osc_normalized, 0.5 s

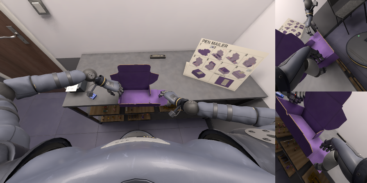R 381 -206 839, 18 14 -97, 88 43 22, 58, tips 15 11 124, 21 84 126, 4 83 125, -12 84 122, -28 86 109. L 424 129 884, 2 -2 -100, 11 99 -2, 26, tips 15 -26 125, 21 -68 126, 4 -67 125, -12 -68 121, -27 -69 110. Base. Head -3 60. Camera 112 -4 1460, 50 -2 -87, -5 -100 0

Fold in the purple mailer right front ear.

[-0.572, 0.031, -0.135, 0.019, -0.279, -0.354, -0.45, -0.001, -0.026, 0.000, 0.000, 0.027, 0.000, 0.000, 0.027, 0.000, 0.000, 0.028, 0.000, 0.000, 0.018, -0.006, 0.000, 0.000, 0.000, 0.000, 0.000, 0.000, 0.28, 0.000, 0.000, 0.000, 0.000, 0.000, 0.000, 0.000, 0.000, 0.000, 0.000, 0.000, 0.000, 0.000, 0.000, 0.000, 0.000, 0.000, 0.000, 0.000, 0.000]
